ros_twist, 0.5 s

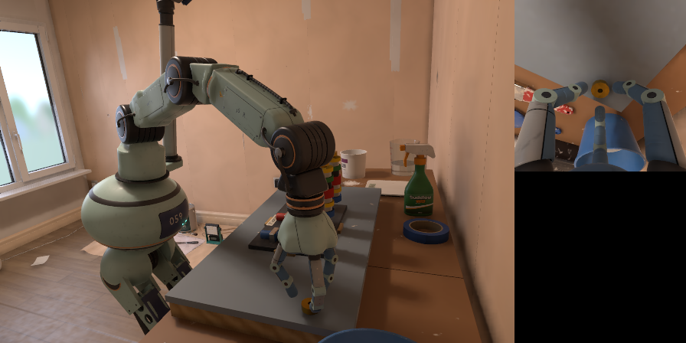R 576 -331 847, 0 0 -100, 100 0 0, 43, tips 0 -29 146, 26 14 146, -26 14 147. Base. Camera 713 -818 1196, -39 88 -25, 92 38 -8

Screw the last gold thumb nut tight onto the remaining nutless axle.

twist: {linear: {x: 0.000, y: 0.000, z: -0.031}, angular: {x: 0.00, y: 0.00, z: 0.00}}
gripper: {position: 0.029}
thumb: {thumb_x: 0.000, thumb_y: 0.014, thumb_z: 0.000}
index: {index_x: -0.014, index_y: -0.006, index_z: 0.000}
middle: {middle_x: 0.015, middle_y: -0.008, middle_z: 0.000}
cmd_vel: {linear: {x: 0.000, y: 0.000}, angular: {z: 0.000}}
